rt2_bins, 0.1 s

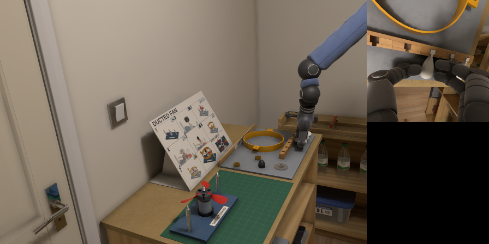R 534 -687 20, 15 -28 -95, 5 -96 29, 27, tips 0 -25 158, 15 25 160, -15 24 160. Base. Camera 359 820 705, 42 -84 -35, -91 -41 -10

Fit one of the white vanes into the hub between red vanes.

0 128 129 129 122 129 127 224 128 132 129 128 123 129 128 123 129 128 128 128
